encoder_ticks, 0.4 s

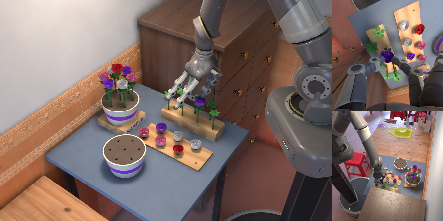R joints 42 33 -19 126 23 29 -117, 287 -359 963, 4 1 -100, 92 39 4, 16, tips 0 -20 176, 30 125 157, 0 19 178, -30 124 158. Torso joints 890. Base. Camera 574 713 1827, -11 -75 -65, -99 15 0
2524,2422,1828,3483,2313,2381,720,16,0,-20,176,30,125,157,0,19,178,-30,124,158,890,0,0,2048

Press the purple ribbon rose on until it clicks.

2528,2429,1835,3483,2321,2373,717,3,0,-17,175,30,123,159,0,13,176,-30,123,158,890,0,0,2048
